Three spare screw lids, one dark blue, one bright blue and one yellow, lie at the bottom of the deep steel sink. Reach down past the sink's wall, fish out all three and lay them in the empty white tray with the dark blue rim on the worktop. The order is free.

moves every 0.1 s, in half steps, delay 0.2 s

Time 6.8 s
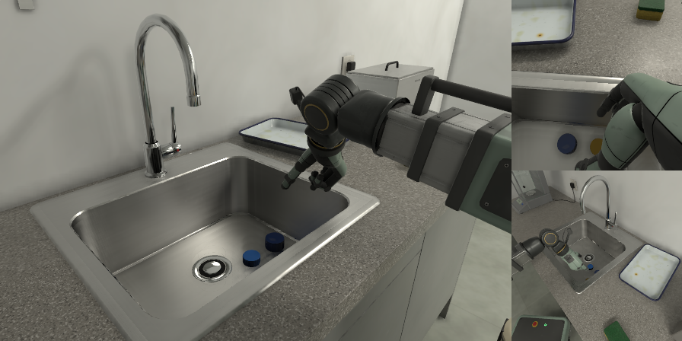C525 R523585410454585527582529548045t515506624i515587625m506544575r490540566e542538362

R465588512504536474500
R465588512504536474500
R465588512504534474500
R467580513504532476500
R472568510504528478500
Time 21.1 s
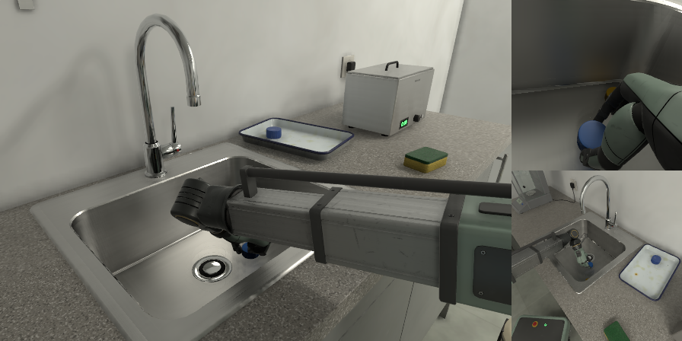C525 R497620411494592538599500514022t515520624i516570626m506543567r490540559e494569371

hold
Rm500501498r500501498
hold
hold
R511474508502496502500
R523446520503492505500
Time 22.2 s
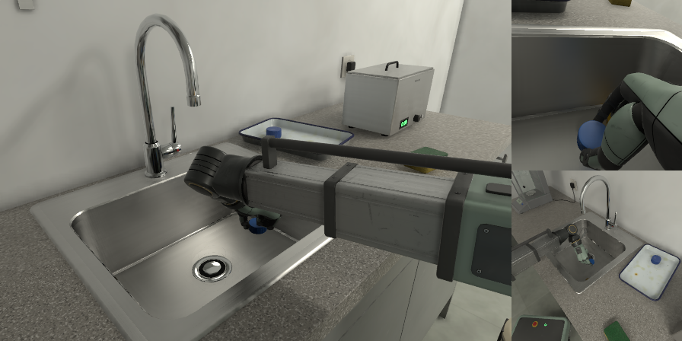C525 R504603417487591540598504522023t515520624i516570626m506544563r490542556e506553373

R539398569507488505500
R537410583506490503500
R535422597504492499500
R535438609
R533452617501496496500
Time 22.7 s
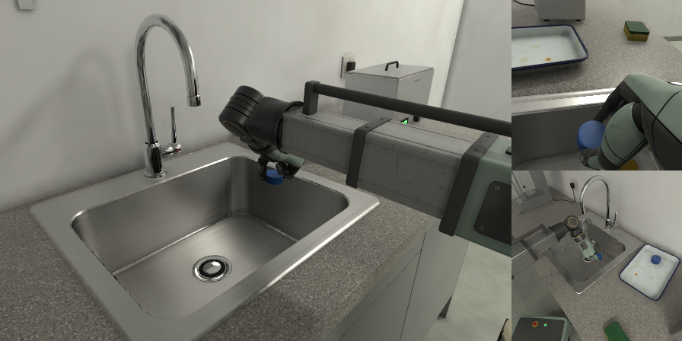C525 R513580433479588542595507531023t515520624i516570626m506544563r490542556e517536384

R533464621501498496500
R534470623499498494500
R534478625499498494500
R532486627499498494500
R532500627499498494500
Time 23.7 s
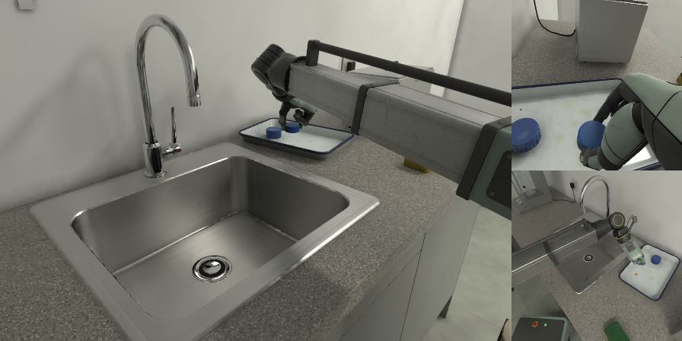C525 R527574487485591539594501535023t515520624i516570626m506544563r490542556e523532435

R506540527498500498500
R504526515498500498500t501511498i501489497
R501512508t500504500i501497500m500499501
Rt499500500i501501500r500499500
Rt499500500
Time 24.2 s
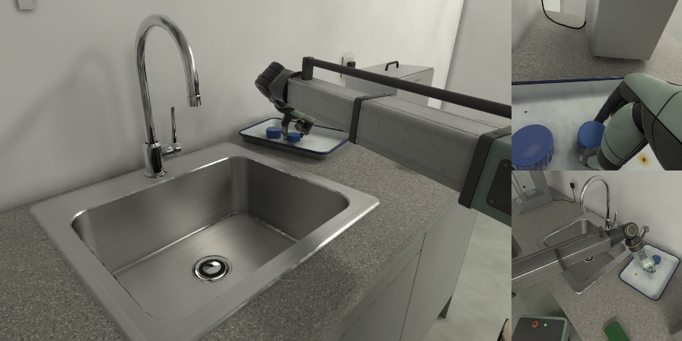C525 R529584496487592536593500536023t516519624i515570625m506545562r490543556e524540443

Rt499500500i500501500
Rt499499500i500501500
R498498498t500497500i501503500
Rt500493500i500508500m500500503r500499503
Rt500493500i500509500m500500506r500499505
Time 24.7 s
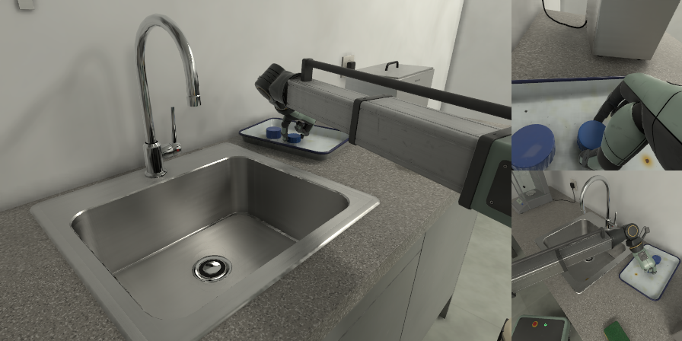C525 R529585497487593536593500536026t515518625i515573626m506544563r490542556e524540443

Rt500496500i499506500m500500506r500499505
Rt500499500m500500506r500499506
Rm500499505r500499505
Rr500499504
Rm500500502r500500502
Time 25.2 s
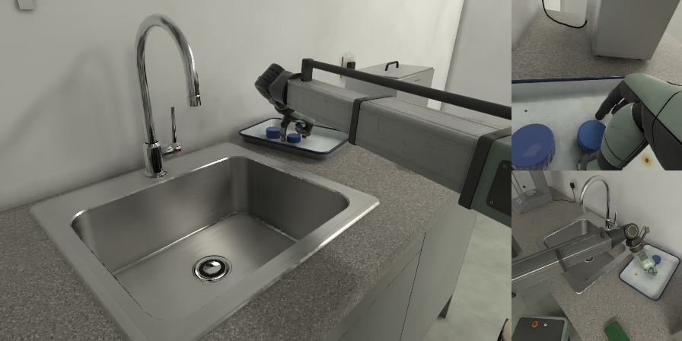C525 R529585496487593536593500536037t515511625i515581626m506544571r490541563e524540443

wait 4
R498498498
hold
hold
R498474500t500498500i500503500
R497452493
R498436465500506502500
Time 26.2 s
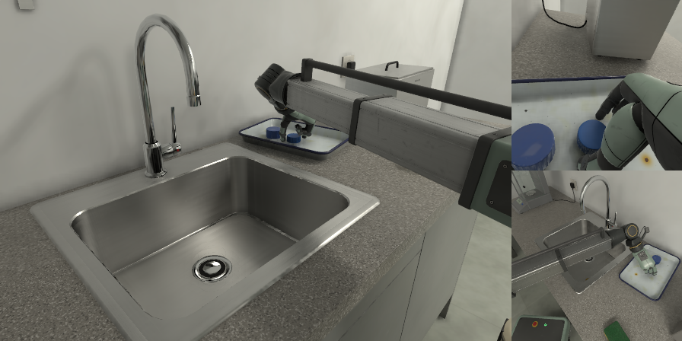C525 R529584496487593536593500536037t515511625i515582626m506544574r490540566e524539443

R495436430500514502500
R492446399499518504500
R491458385501520504500
R490476379499520506500
R488488376499520506500
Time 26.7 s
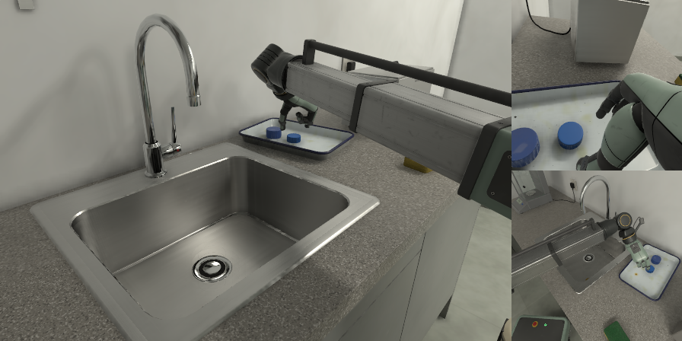C525 R529572481488592537596502527040t515510625i515584626m506544574r490540566e522528431

R487498374497520506500
R487504374497520504500
R487510374495518503500
R486514376495518503500
R484520376495518505500
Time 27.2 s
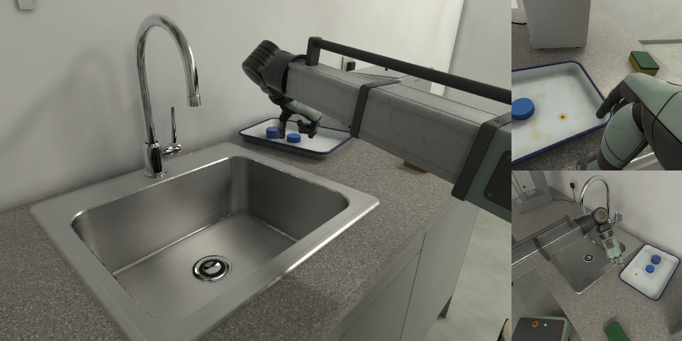C525 R526571453490592538599506512040t515510625i515584626m506544574r490540566e519527408

R484526378495520505500
R488534380495520503500
R489544385496522501500
R491562393494522501500
R493578406494524499500
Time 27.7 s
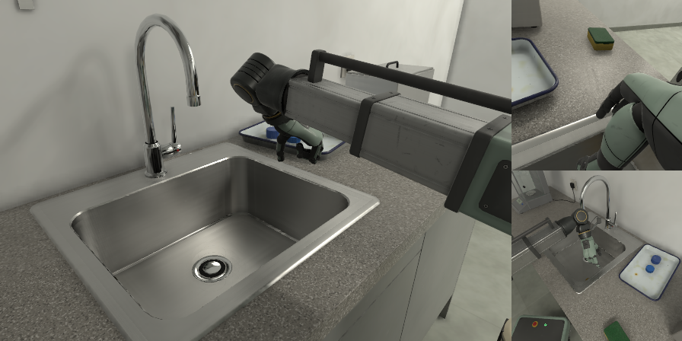C525 R524577426493593537600509497040t515510625i515584626m506544574r490540566e517532387

R494594424492524497500
R492604438493524495500
R492612450491526492500
R491612458491526492500
R491598466491522492500
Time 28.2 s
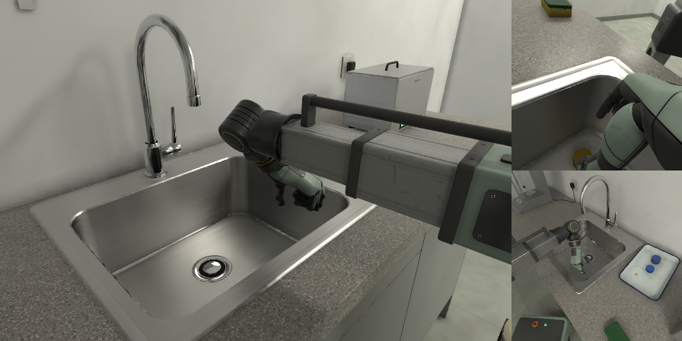C525 R523598409502594533597506478040t515510625i515584626m506544574r490540566e513549378

R494578473493518493500
R497548483
hold
hold
hold
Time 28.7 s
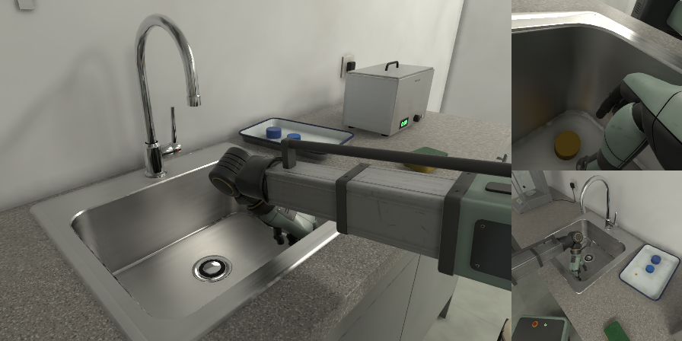C525 R523614403510595529594500466040t515510625i515584626m506544574r490540566e509564379

R504516513
R508534526
R511550534
R511556534t500502500i500499500
R510554526t500505500i500496500
R507544517
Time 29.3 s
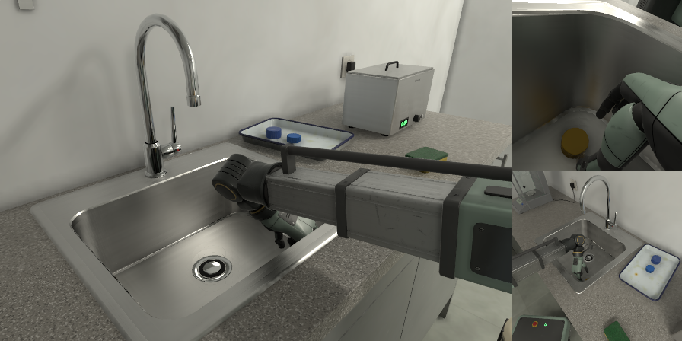C525 R524621408510595529594500466040t515510625i515584626m506544574r490540566e510570383

R503526509t500504500i500495500
Rt500503500i500495500
Rt500503500i500495500
Rt500504500i500494500
Rt500504500i500494500
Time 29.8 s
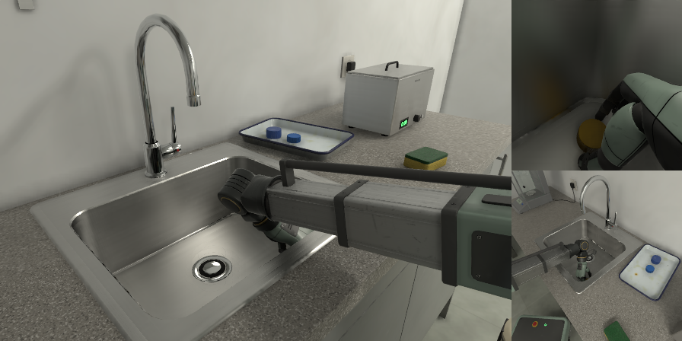C525 R525628411510595529594500466030t515516625i515577626m506544574r490540566e510575385

R500498500t500504500i500494500
Rt500505500i500494500
Rt500504499i500495499
Rt501509498i501491498m500500498r500500498
Rt501515497i502486496m500500497r500500497
R500486500m500500497r500500497
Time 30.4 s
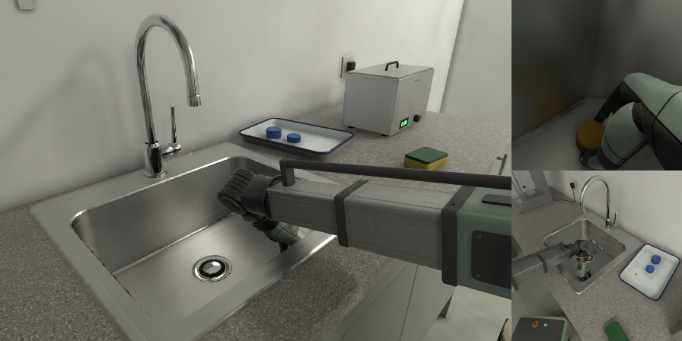C525 R525628411510595529594500466024t515519625i515571626m506544574r490540566e511575385

R500472500t501516497i502485496m500500497r500500497
R500452500i502486497m500500497r500500497
R498440500t501514498i501488498m500500497
R498454498t501509499i501492499m500500497r500501497
R498476500t500507499i500493499m500500497
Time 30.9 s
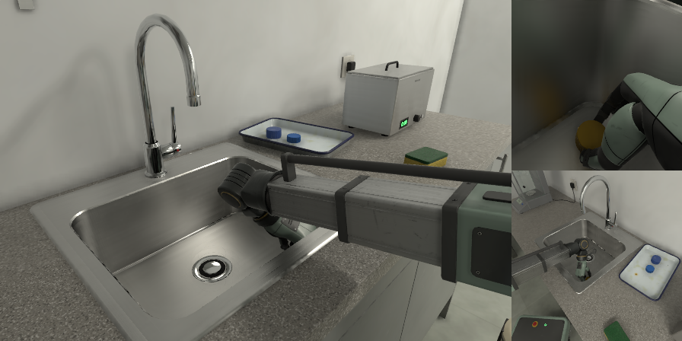C525 R525622411510595529594500466022t515520624i515570625m507544569r490540561e511569385

R500494500m500500497r500501498
R500498500i501492498m500501498r500501499
hold
R500494500
R499472504499498504500
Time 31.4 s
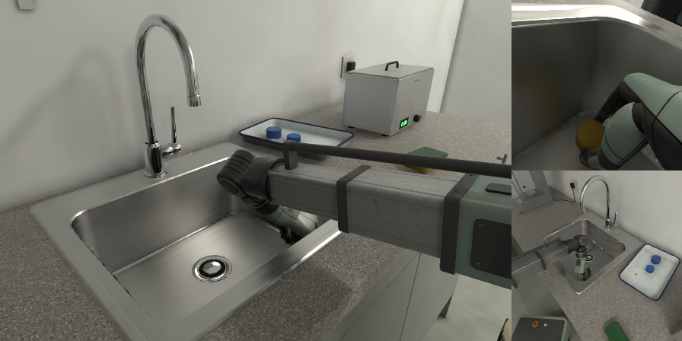C525 R525618411510595529594500466023t515520624i515571625m507544565r490542558e511567385

R499444508501494506500
R502412512502492511500
R503392517502490512500
R503380521502488514500
R501378529502488512500t501509499i501491499
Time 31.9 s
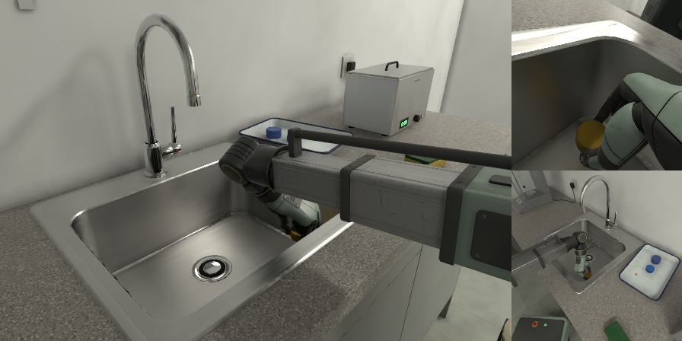C525 R525607412505596529595505469023t515520624i515571625m507545565r490542558e514554385

R501384543503488509500t501511498i502490498m500500499r500501499
R502392561501490504500t501512498i502488498
R507410582502490500500t501513497i502487497
R514428600503490496500t501515497i501485496m500500499r500500499
R520446611503490494500
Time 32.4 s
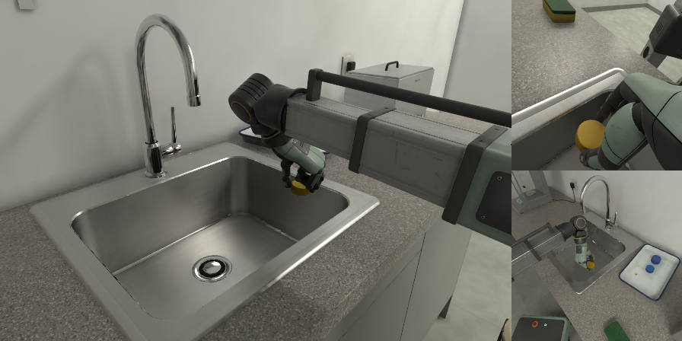C525 R525581422495595530597512478023t515520624i516571626m507545564r490543557e517532393

R525460616503490492500t501515497
R529470618501490492500
R531476619501490492500
R533484621503492492500
R533492619503492492500
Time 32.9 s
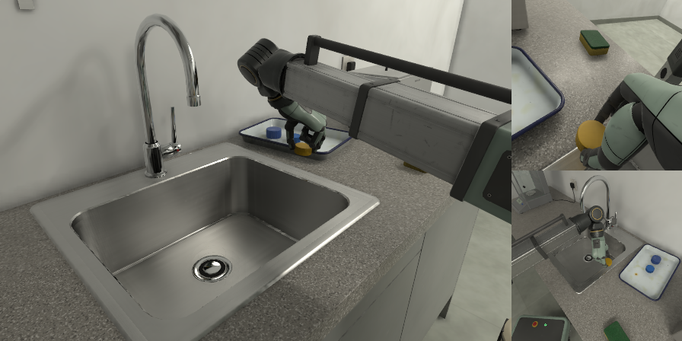C525 R531571447496595530599508486023t515520624i514570625m507545563r490543556e519525415

R533506619503490492500
R534520615501490492500
R532540603501490494500
R528556586499492494500
R527560559499494496500
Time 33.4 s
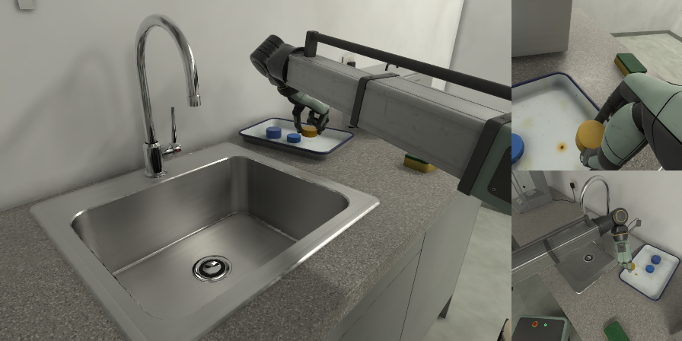C525 R538572474500595531600503493023t515520624i514570625m507545563r490543556e523528437

R520552538
R515538521500496498500
R508524512t500511498i502489498
R504512503t500504499i501496499
Rt500499500i500501500
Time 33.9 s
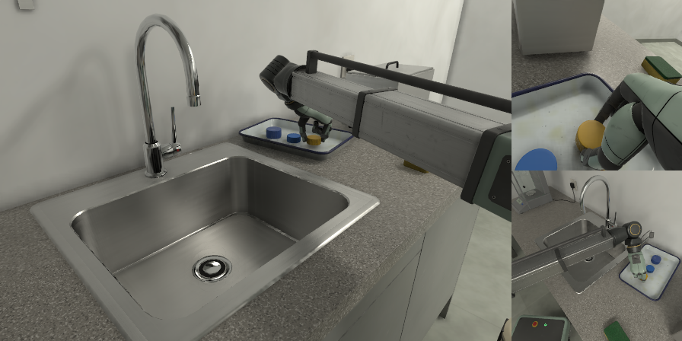C525 R543584485501595530600500497023t515520624i514570625m507545563r490543556e527538445

R500498498
hold
Rt500499500i500501500
Rt500497500i500503500
Rt500493500i500508500m500499503r500499503
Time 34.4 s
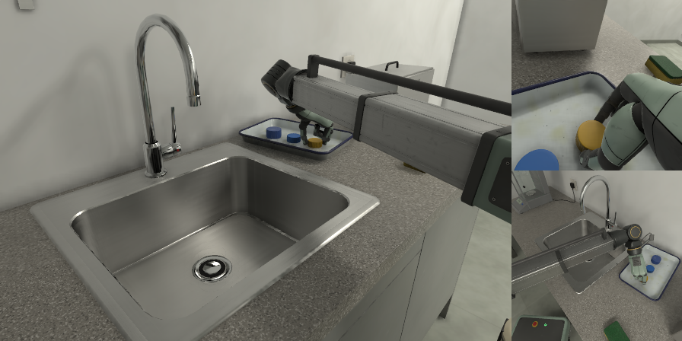C525 R544585486501595530600500497026t515518624i514573625m507545563r490543556e527538445

Rt500493500i500509500m500499507r500498506
Rt500496500m500498507r500497507
Rt500499500m500500506r500499505
Rm500500504r500500504
Rm500501503
Rr500500502
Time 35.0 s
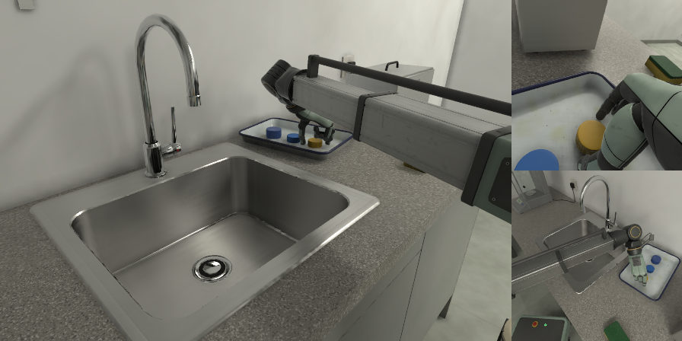C525 R544585486501595530600500497037t515511624i514582625m507543571r490540563e527538445

hold
hold
R498476500t500497500i500504500
R499450496t500496500m500500501
R501428482t500497500
R504420464
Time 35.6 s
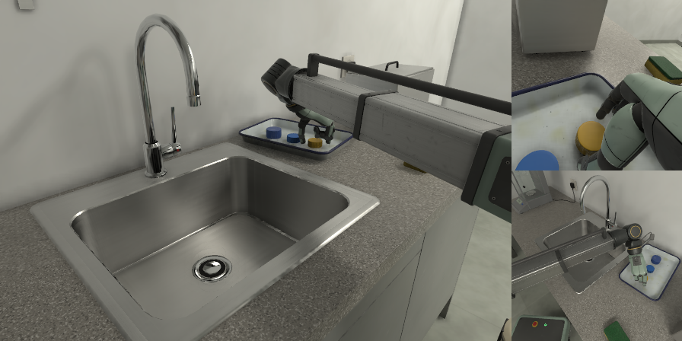C525 R544581486501595530600500497040t515509624i514585625m507544574r490540566e527535445

R511414449t500496500i500504500
R516414440t500493500i500507500
R521416437t500492500i500507500
R523420437
R519432444
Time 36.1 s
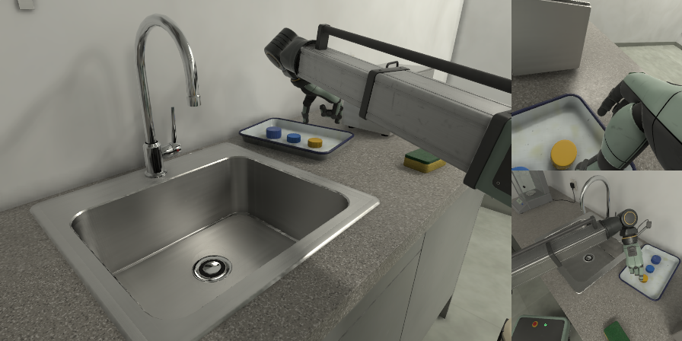C525 R547563475501595530600500497051t515502624i514592625m507544574r490540566e530519435

R515446456
R509466473
hold
hold
hold
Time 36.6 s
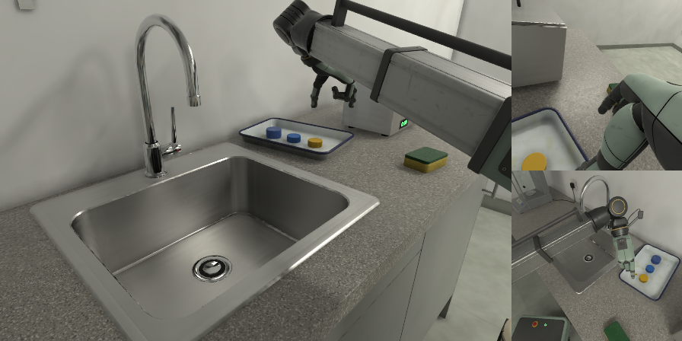C525 R550552467501595530600500497054t515500624i514594625m507544574r490540566e533511427

hold
hold
hold
hold
hold
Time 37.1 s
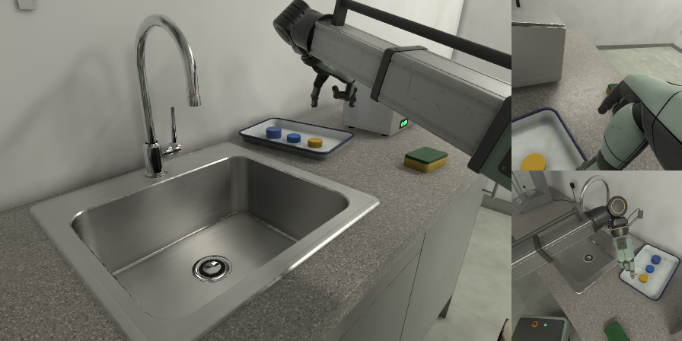C525 R550552467501595530600500497054t515500624i514594625m507544574r490540566e533511427

hold
hold
hold
hold
hold
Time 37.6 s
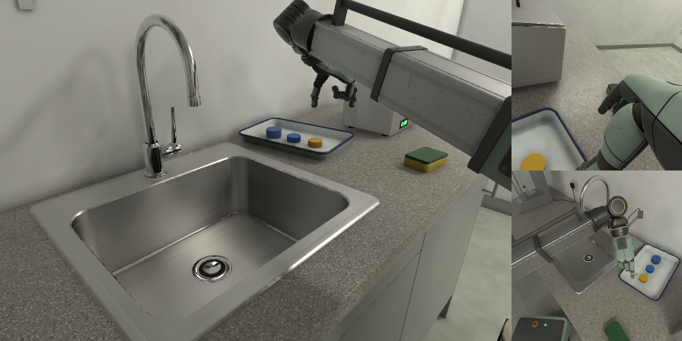C525 R550552467501595530600500497054t515500624i514594625m507544574r490540566e533511427

done
